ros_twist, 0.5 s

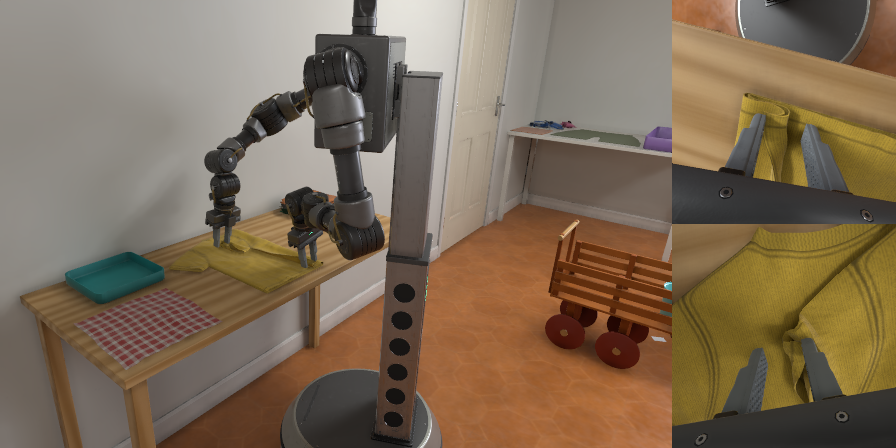R 519 -53 32, 16 -7 -99, -42 -91 0, 34. L 195 1 30, -8 -16 -98, 42 89 -18, 36. Base. Camera -201 1343 692, 21 -91 -36, -97 -24 3

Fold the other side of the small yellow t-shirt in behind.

right_twist: {linear: {x: 0.007, y: 0.012, z: 0.000}, angular: {x: 0.00, y: -0.02, z: 0.00}}
right_gripper: {position: 0.034}
left_twist: {linear: {x: 0.007, y: 0.014, z: 0.000}, angular: {x: 0.00, y: 0.00, z: 0.00}}
left_gripper: {position: 0.037}
cmd_vel: {linear: {x: 0.000, y: 0.000}, angular: {z: 0.000}}
